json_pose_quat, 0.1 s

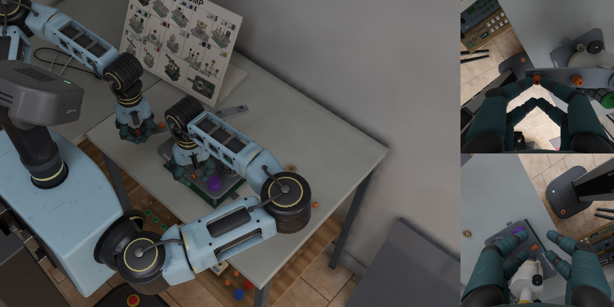R 352 -56 190, 1 -3 -100, -86 50 -2, 26, tips 18 -20 131, 19 22 132, -19 21 131, -19 -22 132. L 327 119 223, 0 -1 -100, 88 -48 0, 8, tips 19 11 130, 19 -13 130, -19 -6 129, -19 6 129. Base. Camera -98 -599 1230, 43 40 -81, 68 -73 0
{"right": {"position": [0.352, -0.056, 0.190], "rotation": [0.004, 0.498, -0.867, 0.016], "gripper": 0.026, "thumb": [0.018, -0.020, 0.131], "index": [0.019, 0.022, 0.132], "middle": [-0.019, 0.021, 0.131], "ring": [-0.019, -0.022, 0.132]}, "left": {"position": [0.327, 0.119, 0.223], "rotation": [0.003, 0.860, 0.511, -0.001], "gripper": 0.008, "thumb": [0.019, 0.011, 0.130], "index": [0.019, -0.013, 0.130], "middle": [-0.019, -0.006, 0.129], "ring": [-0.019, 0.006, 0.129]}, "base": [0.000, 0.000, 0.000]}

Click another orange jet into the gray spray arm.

{"right": {"position": [0.346, -0.050, 0.187], "rotation": [0.019, 0.638, -0.770, 0.019], "gripper": 0.018, "thumb": [0.018, -0.017, 0.130], "index": [0.019, 0.018, 0.131], "middle": [-0.019, 0.018, 0.130], "ring": [-0.019, -0.018, 0.131]}, "left": {"position": [0.339, 0.144, 0.223], "rotation": [-0.002, 0.904, 0.426, -0.001], "gripper": 0.000, "thumb": [0.019, 0.005, 0.127], "index": [0.019, -0.001, 0.126], "middle": [-0.019, -0.001, 0.127], "ring": [-0.019, 0.001, 0.126]}}
